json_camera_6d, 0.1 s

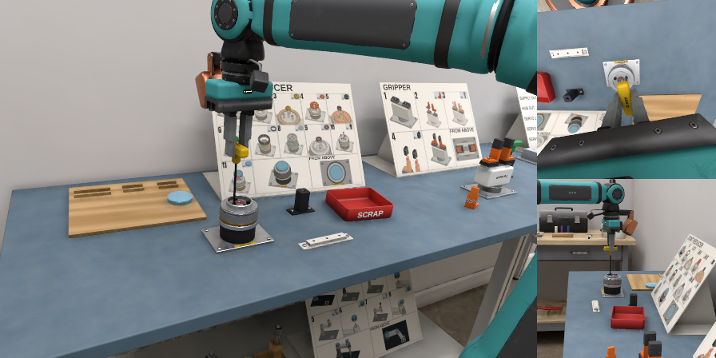R -58 -56 706, -8 93 37, -80 16 -58, 17. Camera 1258, 8 -93 -37
{"arm": {"position": [-0.058, -0.056, 0.706], "rotation": [0.594, 0.343, -0.727, -0.800, 0.160, -0.578], "gripper": 0.017}}

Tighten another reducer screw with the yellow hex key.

{"arm": {"position": [-0.058, -0.056, 0.707], "rotation": [0.044, 0.384, -0.922, -0.996, -0.053, -0.070], "gripper": 0.009}}
